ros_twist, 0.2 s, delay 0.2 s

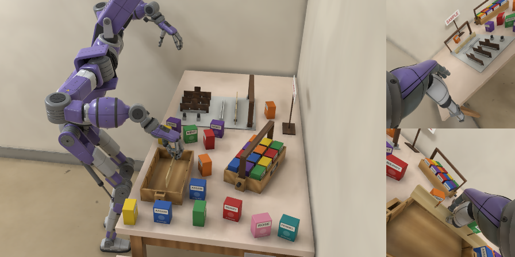R 372 -520 114, 14 -13 -98, 97 -17 16, 0, tips 16 44 123, 24 57 126, 2 57 127, -10 40 66. L 343 362 225, 0 0 -100, -92 39 0, 96, tips 15 12 123, 21 -106 124, 4 -106 125, -13 -107 122. Base. Camera 403 -1852 1064, 3 85 -53, 100 -3 0

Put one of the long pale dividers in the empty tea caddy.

right_twist: {linear: {x: 0.000, y: 0.000, z: 0.000}, angular: {x: 0.00, y: 0.00, z: 0.00}}
right_gripper: {position: 0.000}
right_thumb: {thumb_x: 0.000, thumb_y: 0.000, thumb_z: 0.000}
right_index: {index_x: 0.000, index_y: 0.000, index_z: 0.000}
right_middle: {middle_x: 0.000, middle_y: 0.000, middle_z: 0.000}
right_ring: {ring_x: 0.000, ring_y: 0.000, ring_z: 0.000}
left_twist: {linear: {x: 0.000, y: 0.000, z: 0.000}, angular: {x: 0.00, y: 0.00, z: 0.00}}
left_gripper: {position: 0.096}
left_thumb: {thumb_x: 0.000, thumb_y: 0.000, thumb_z: 0.000}
left_index: {index_x: 0.000, index_y: 0.000, index_z: 0.000}
left_middle: {middle_x: 0.000, middle_y: 0.000, middle_z: 0.000}
left_ring: {ring_x: 0.000, ring_y: 0.000, ring_z: 0.000}
cmd_vel: {linear: {x: 0.000, y: 0.000}, angular: {z: 0.00}}
